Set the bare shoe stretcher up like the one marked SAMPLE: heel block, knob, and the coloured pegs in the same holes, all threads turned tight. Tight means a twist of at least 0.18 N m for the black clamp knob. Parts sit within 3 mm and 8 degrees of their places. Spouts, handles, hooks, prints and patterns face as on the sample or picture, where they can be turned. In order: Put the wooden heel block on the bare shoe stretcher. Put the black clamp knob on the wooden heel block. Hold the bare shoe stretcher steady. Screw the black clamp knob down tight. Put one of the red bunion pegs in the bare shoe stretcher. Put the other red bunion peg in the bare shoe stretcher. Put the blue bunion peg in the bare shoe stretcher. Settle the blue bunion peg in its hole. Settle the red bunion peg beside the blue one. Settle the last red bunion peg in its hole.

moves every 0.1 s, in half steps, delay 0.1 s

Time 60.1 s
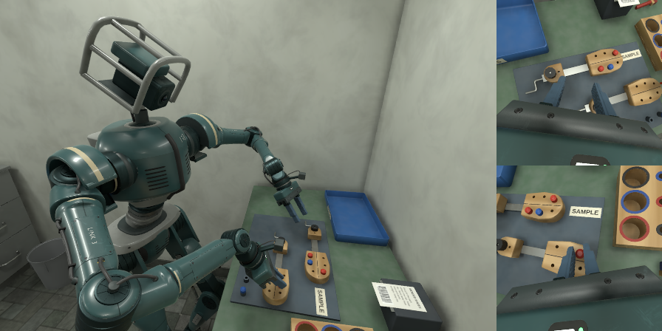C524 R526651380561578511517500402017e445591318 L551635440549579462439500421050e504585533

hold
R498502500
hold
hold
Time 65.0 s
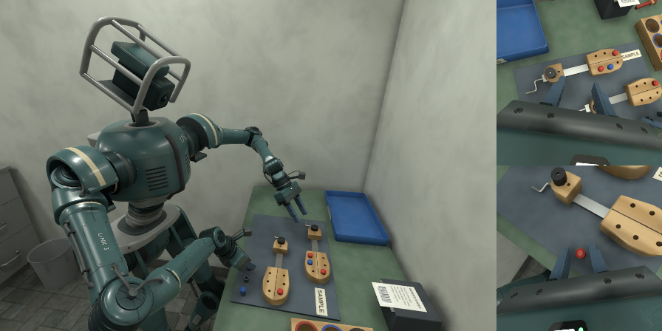C524 R502661410551578536557500418034e446599323 L551635440549579462439500421050e505585533

Re504492500
hold
hold
R500498500
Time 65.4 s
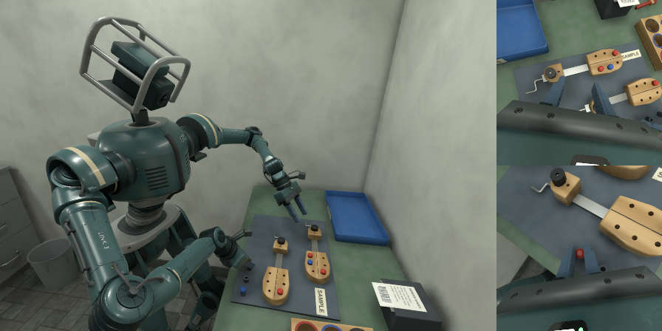C524 R503661410551578536557500418017e447598323 L551635440549579462439500421050e505585533

R500480500
R504458500500502500500
R517440490500508500500
R536432478500516500500e513458493
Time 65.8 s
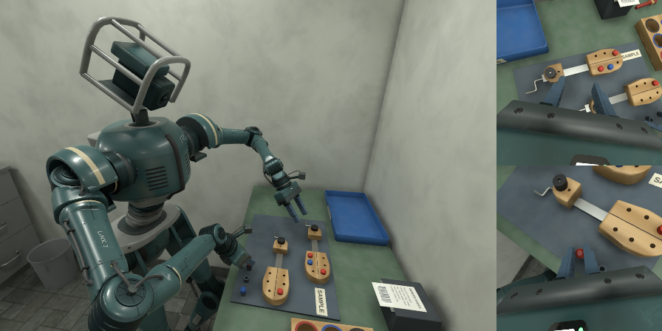C524 R503655410552578535556500417017e448594322 L551635440549579462439500421050e505585533

R556452462500524500500e514466499
R570480454500530500500e513486505
R562506459500526500500
R545520469500520500500
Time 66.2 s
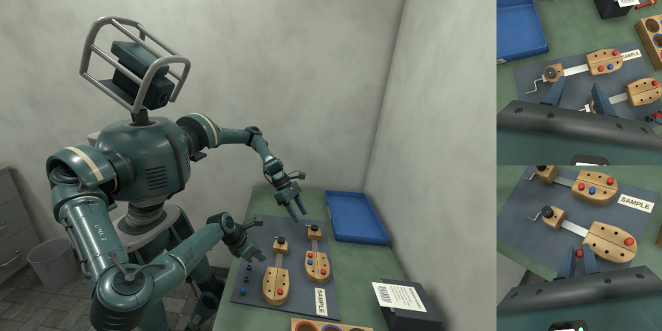C524 R515647402557578526540500409017e450590322 L551635440549579462439500421050e505585533

R522526484500512500500
R508524495
R500514500
hold
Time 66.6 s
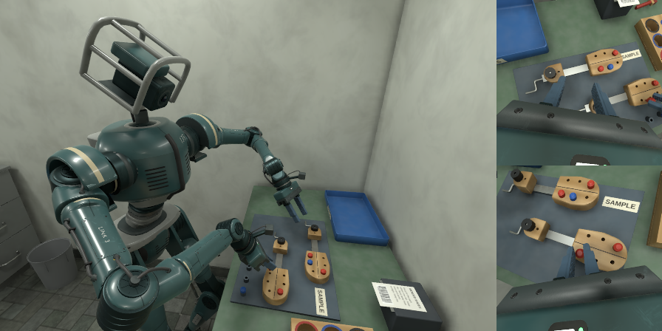C524 R520652399558578521534501406017e450593323 L551635440549579462439500421050e505585533

hold
R500500500
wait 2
R500506502
R502512502
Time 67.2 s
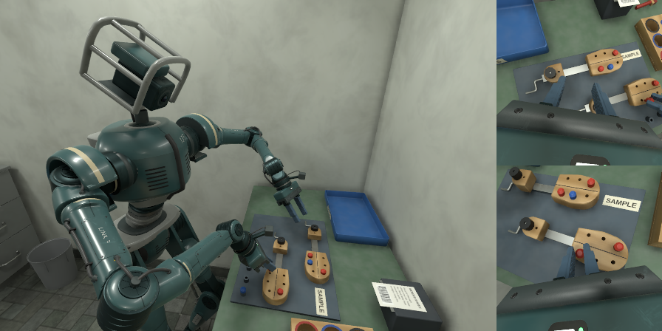C524 R520652399558578521534500406017e450594323 L551635440549579462439500421050e505585533

R502514500
R502512498
R500514500
R498514500
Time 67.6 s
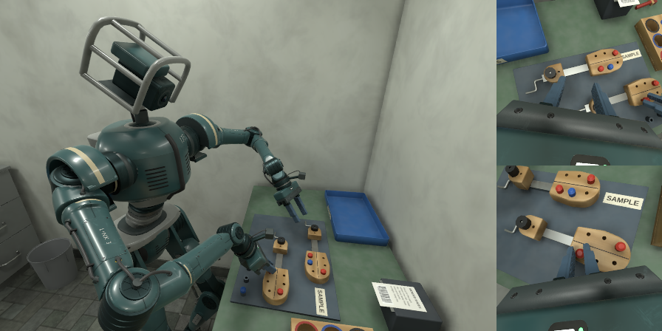C524 R520655399559578522534500406017e450595324 L551635440549579462439500421050e505585533

R500514500
hold
hold
R500514500
R500522498
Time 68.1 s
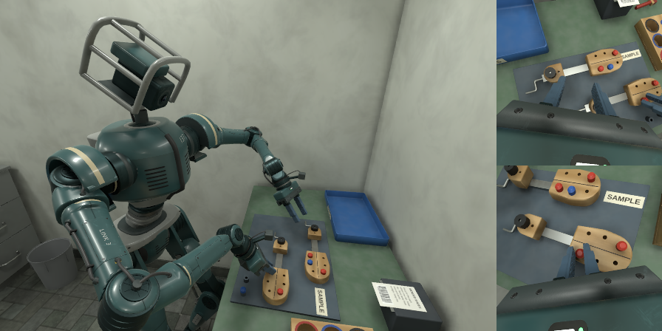C524 R520656399559578522534500406017e449596324 L551635440549579462439500421050e504585533

R498526498
R498528498
R498524498
hold
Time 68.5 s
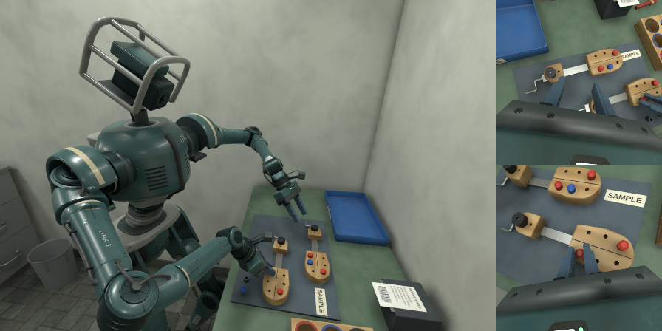C524 R520657399560577522534500406017e449598324 L551635440549579462439500421050e504585533

hold
R500512498e506494503
R500500498e508488501
R500498500e506490501
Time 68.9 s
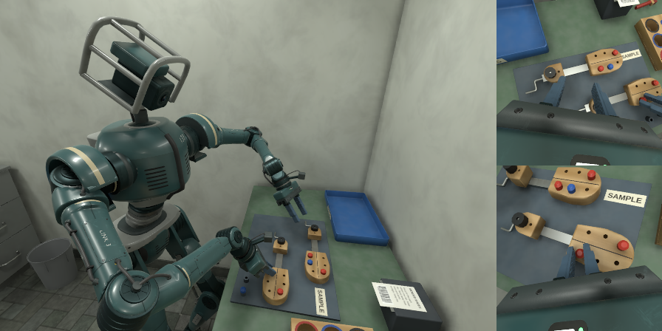C524 R520658399559578522534500406017e449597324 L551635440549579462439500421050e504585533

R500496500498500500510
hold
R500498500500500500500
hold
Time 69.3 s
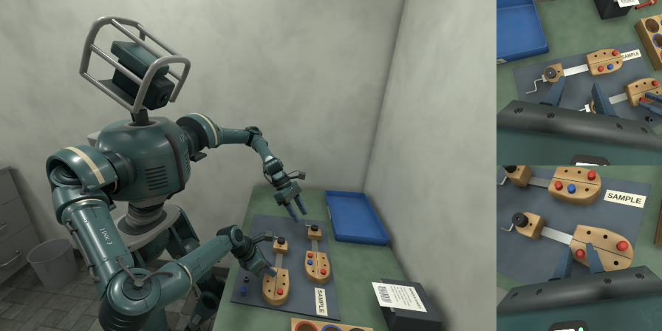C524 R520657399559578521534500406027e450596325 L551635440549579462439500421050e504585533

R500498498
R498482498
R491466495500498500500
R468466479500488500500
R440478462500478500507
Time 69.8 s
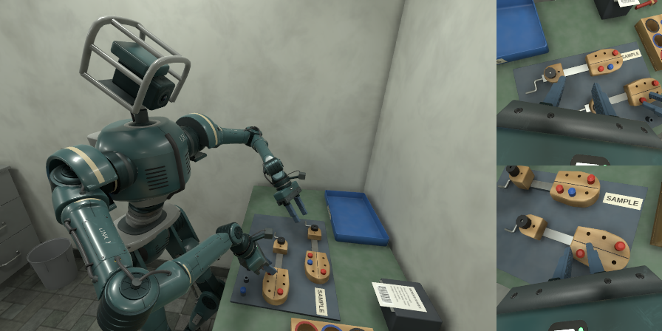C524 R518652398558578522536500407027e448592321 L551635440549579462439500421050e504585533

R420492452500472502500e431462435
R418502452500472502500e427462441
R435518461500478500500e439478460 L500500500
R455534473500484500500
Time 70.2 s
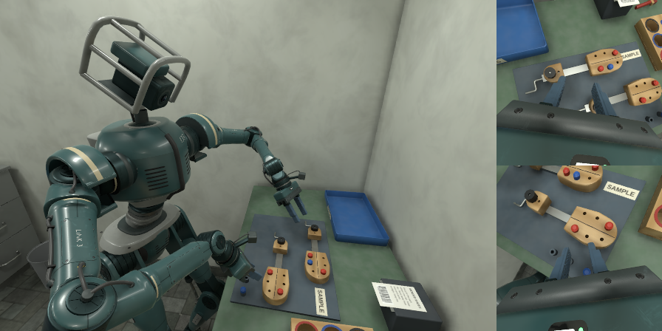C524 R503651388553579533553500415034e433586309 L551635440549579462439500421050e504585533

R476538486
R491534495
R500530498
R502524500
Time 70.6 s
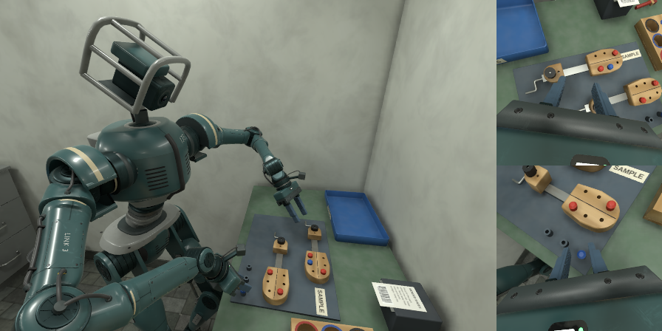C524 R498659385551578535557500418034e430589308 L551635440549579462439500421050e505585533

R500514500
R500504500498500500500
hold
hold
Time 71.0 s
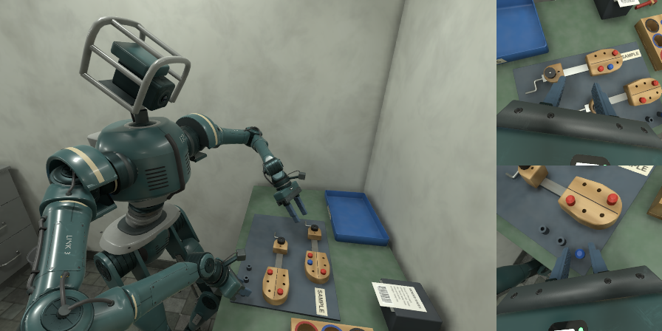C524 R498661385551579535557500418034e430590309 L551635440549579462439500421050e505585533

hold
hold
R500502500500500500466
hold
hold
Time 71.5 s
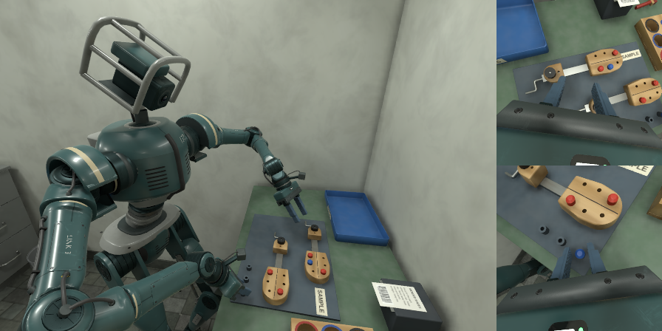C524 R498661385551579535557500418021e430590309 L551635440549579462439500421050e505585533

hold
hold
hold
R500496500
R500480500
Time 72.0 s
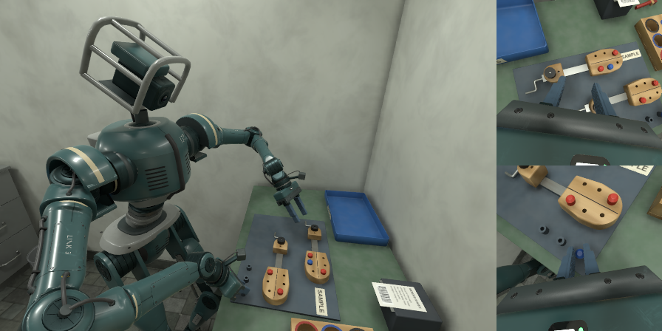C524 R498661385551579535557500418017e430590309 L551635440549579462439500421050e505585533

R504458502
R519438506500506500500e518464498
R539432512500516500500e535466506
R566450519500524500500
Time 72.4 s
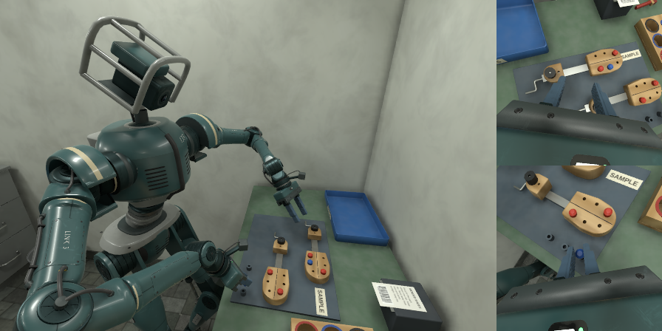C524 R502650386553579532552500415017e434584309 L551635440549579462439500421050e505585533

R583478523500530500500
R573504520500528500500
R552520513500522500500
R527526505
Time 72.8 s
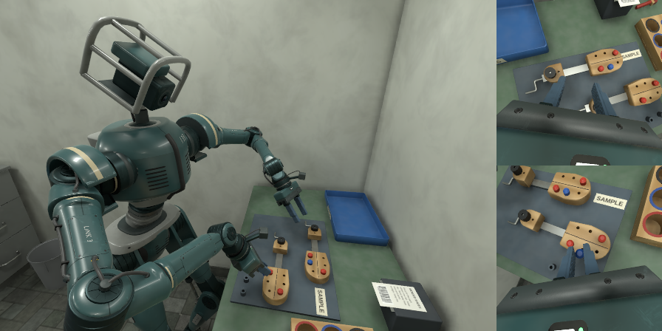C524 R517649391557579521535500406017e445588317 L551635440549579462439500421050e505585533

R508526501
R500516500
hold
hold
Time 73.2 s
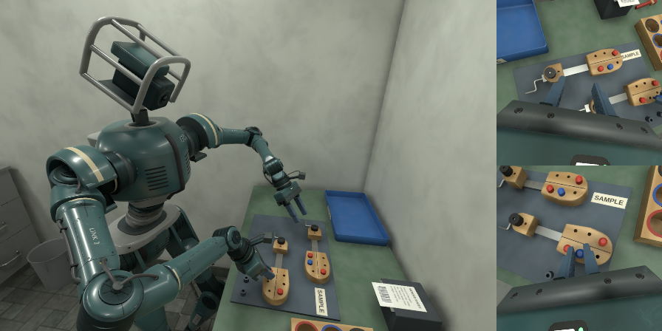C524 R518652391558579521534500406017e446591318 L551635440549579462439500421050e505585533

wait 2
R500506500
R500512500
R498514500
R500514500
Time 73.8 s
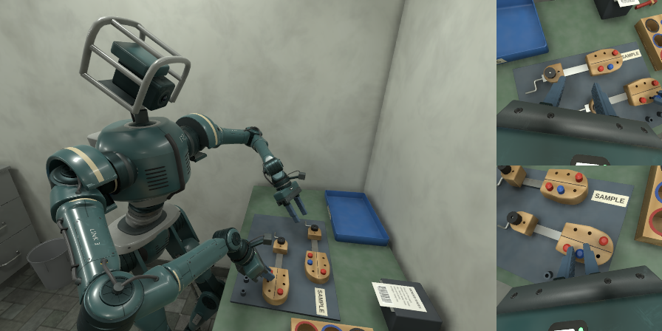C524 R518654391558579521535500406017e445592319 L551635440549579462439500421050e505585533

R500514500e500504502
R500514500e500504502
R498512500e500504502
Re500502500
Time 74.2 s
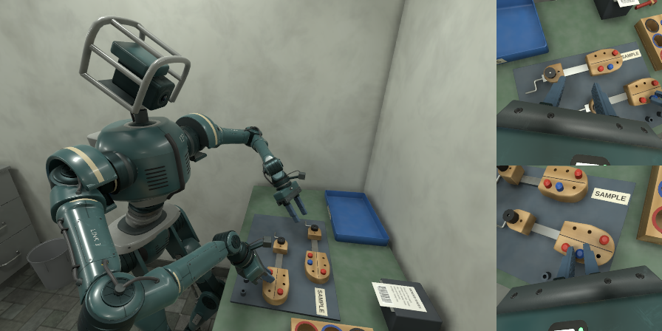C524 R518656391558579521534500406017e445593319 L551635440549579462439500421050e505585533

hold
hold
hold
R498514498
R498522498
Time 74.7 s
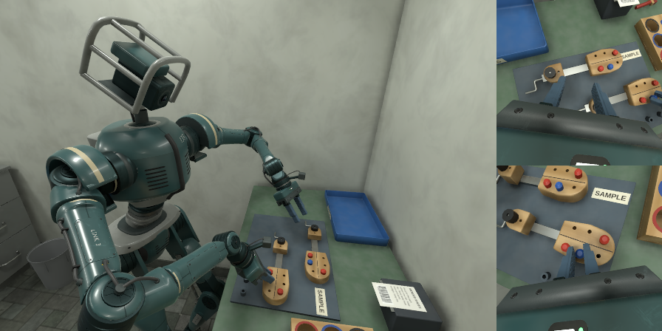C524 R518656391558578521535500406017e445593319 L551635440549579462439500421050e505585533

R498528498500502502500
R498528498
R498524498
hold
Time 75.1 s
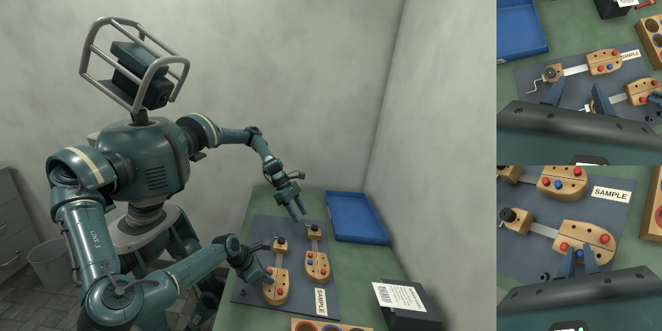C524 R518658391559578521534500406017e445594319 L551635440549579462439500421050e505585533

hold
R498512498
R498500498
R500498500
R500496500500500502510
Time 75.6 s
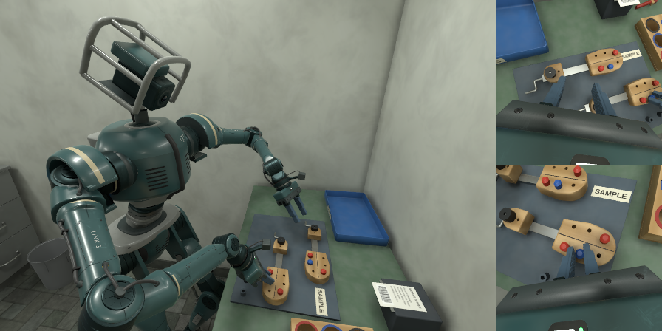C524 R518658391559578521534500406017e445594319 L551635440549579462439500421050e505585533

hold
hold
hold
hold
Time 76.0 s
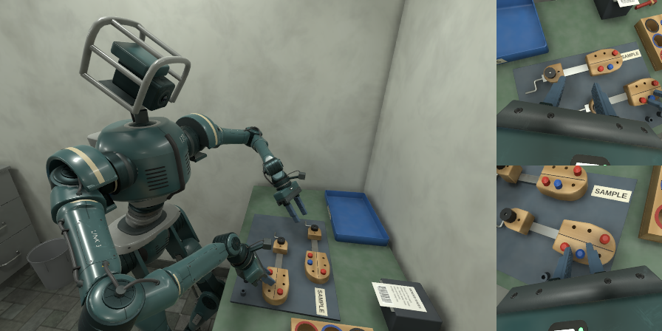C524 R518657391558579521534500406027e445594319 L551635440549579462439500421050e505585533

R500490500
R500482500
R500478500
R498484500
R500492500
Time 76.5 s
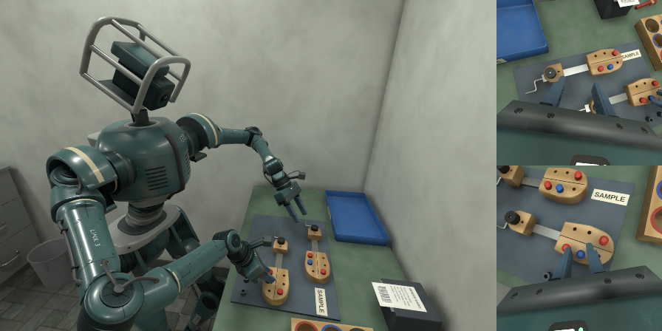C524 R518654391558579521534500406027e445592319 L551635440549579462439500421050e505585533

R500498500
hold
R500500500500500500473
hold
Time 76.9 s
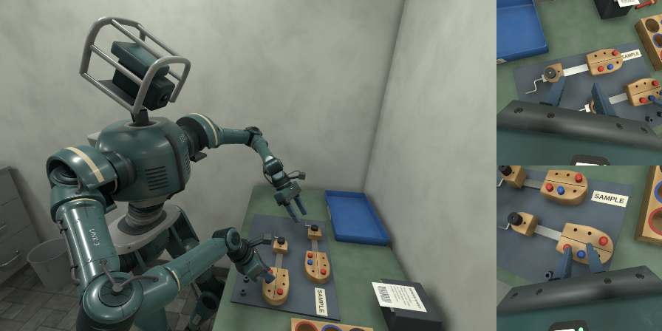C524 R518653391558579521534500406026e445592318 L551635440549579462439500421050e505585533

hold
hold
hold
hold
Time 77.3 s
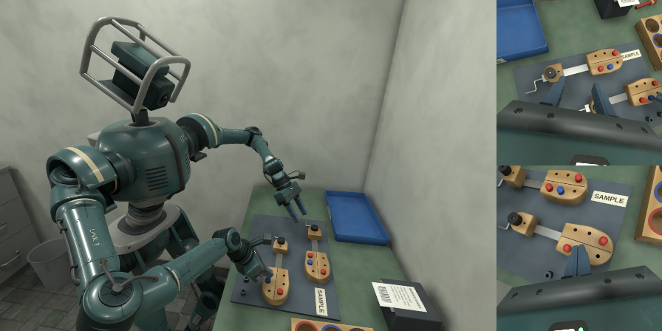C524 R518653391558579521534500406000e445592318 L551635440549579462439500421050e505585533

hold
R500508500e504496502
R502516502
R500522500
R498526498
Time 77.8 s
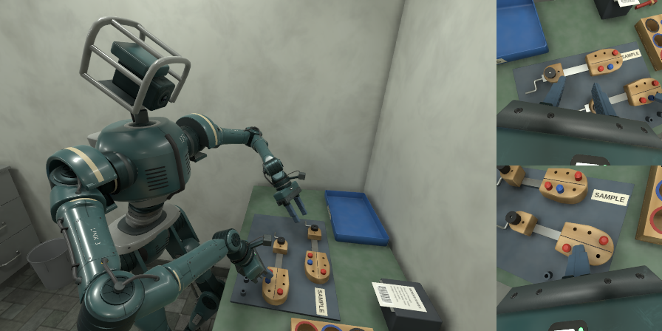C524 R518655391558579521534500406000e446592319 L551635440549579462439500421050e505585533

R496534498
R494540497
R496528496
R496512500
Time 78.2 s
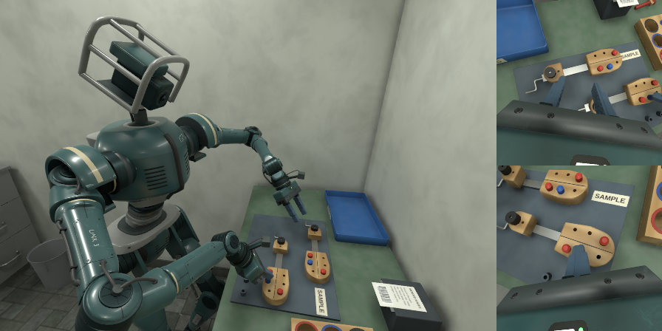C524 R518655391560577522534500406000e445593319 L551635440549579462439500421050e504585533

R499498510
R505486526
R510486539
R512496541e529500527
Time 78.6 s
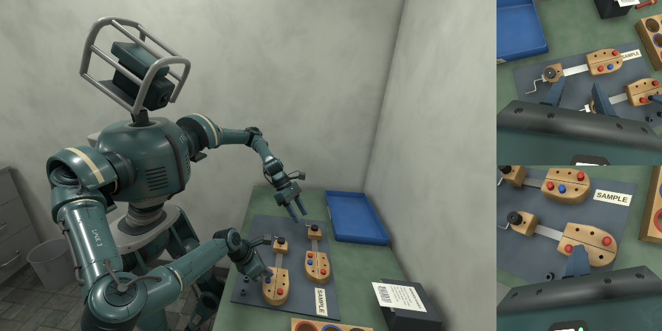C524 R519653394558579521534500406000e448593322 L551635440549579462439500421050e505585533

R507508527
R503514510
R498522500
R498526498
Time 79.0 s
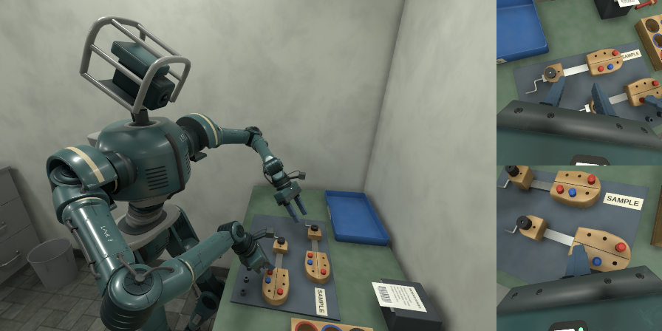C524 R520655399558579521534500406000e451594325 L551635440549579462439500421050e505585533

R496536498
R496540496
R496528496
R497512494
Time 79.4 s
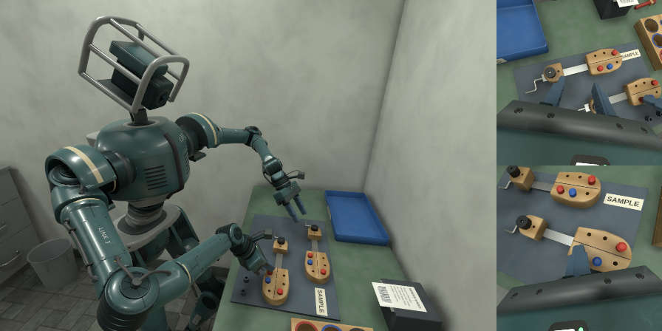C524 R520655399560577522534500406000e450595324 L551635440549579462439500421050e504585533

R502498482
R508486465
R520484442e487466473
R527492429e483466472
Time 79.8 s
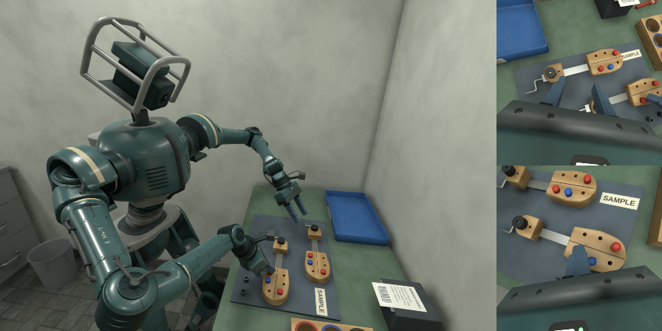C524 R521653394558579521534500406000e448591321 L551635440549579462439500421050e505585533

R527498433e483472476
R521500448
R511506471
R503516490
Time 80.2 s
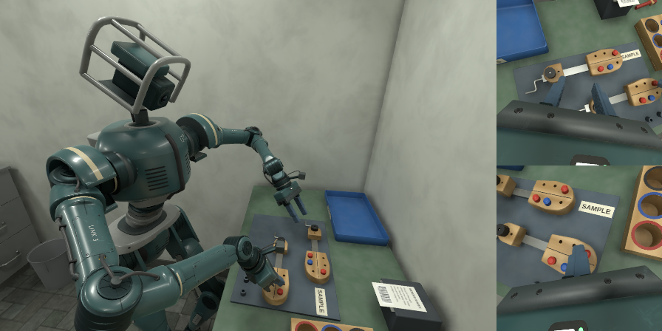C524 R526653382558579521534500406000e446587317 L551635440549579462439500421050e505585533

R500524498
R498528500
R496534498
R496542498
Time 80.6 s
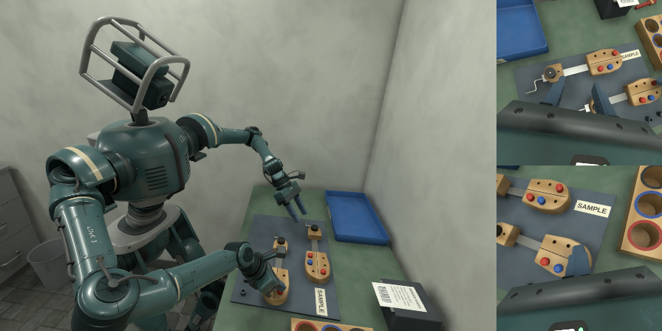C524 R526655381559578521534500406000e445589317 L551635440549579462439500421050e505585533

R496544498
hold
hold
R496528498
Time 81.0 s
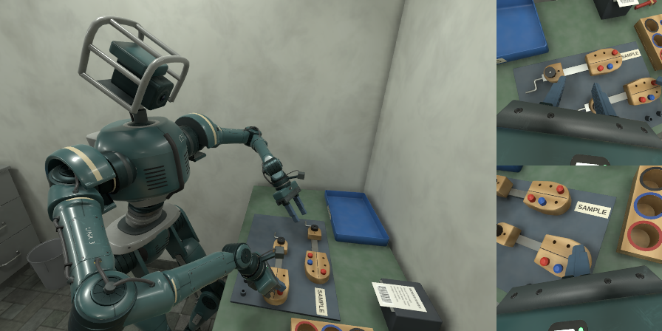C524 R526655381560577522534499406000e444590317 L551635440549579462439500421050e505585533

R496508498
R492478499e503474494
R484446500e499460486
R468426501e483456476
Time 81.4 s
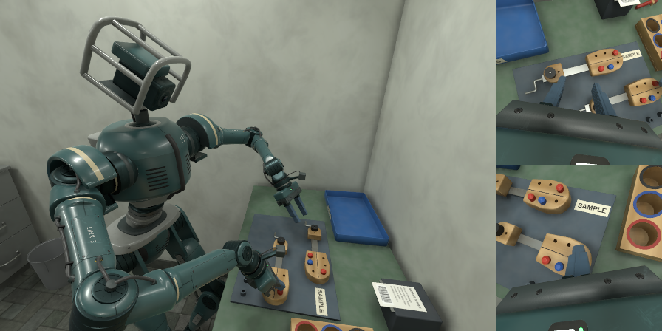C524 R525650380558579521534500406000e444586315 L551635440549579462439500421050e505585533

R446430502500500500540e469460469
R432438499500500500540
R425448498500500500540
R430458499500500500540
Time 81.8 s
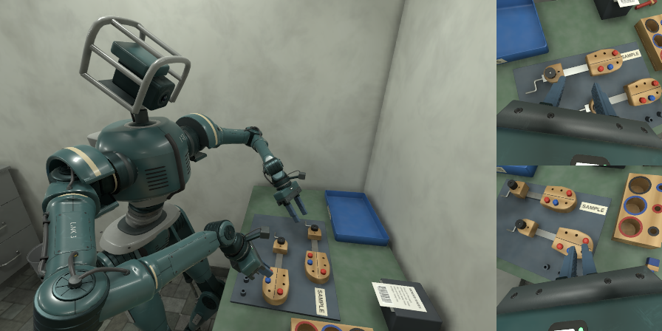C524 R511637380558579521534500406020e436579309 L551635440549579462439500421050e505585533

R440464500500500500540
R456474501
R472484499
R488492499
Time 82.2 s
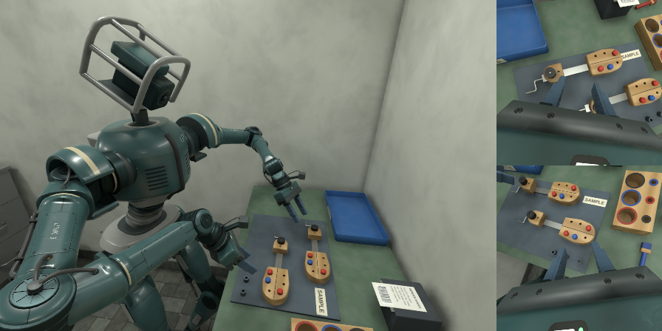C524 R501630380558578521534500406056e430576306 L551635440549579462439500421050e505585533

R496498500
hold
hold
hold
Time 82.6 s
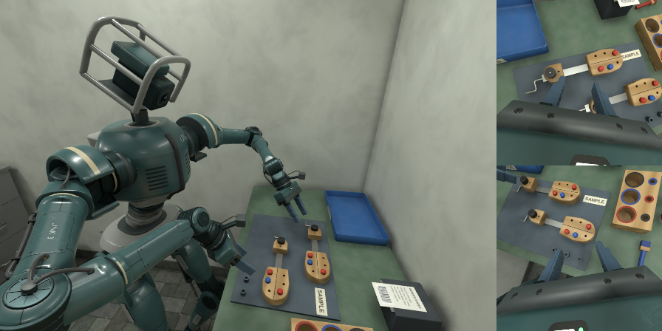C524 R501630380558579521534500406060e429576305 L551635440549579462439500421050e505585533

hold
hold
hold
hold
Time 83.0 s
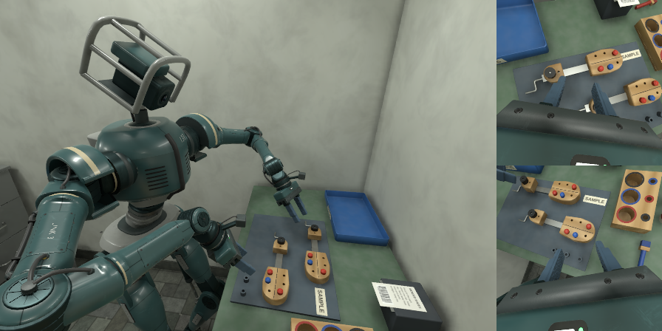C524 R501630380558579521534500406060e429576305 L551635440549579462439500421050e505585533

done
